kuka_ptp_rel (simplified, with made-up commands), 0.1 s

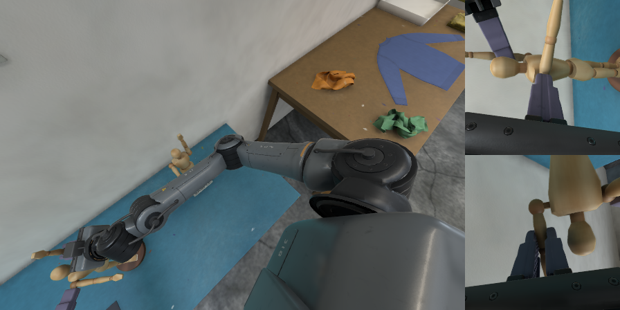R joints 53 3 -74 94 -9 -53 62, 529 244 307, 68 61 -42, -66 75 1, 14. L joints -21 49 24 116 -52 13 135, 460 325 270, 64 -69 -34, -23 26 -94, 0. Torso joints 358. Base. Camera 193 -50 809, 22 -34 -91, -83 -55 0

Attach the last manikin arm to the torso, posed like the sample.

R: GRIP(0.0)
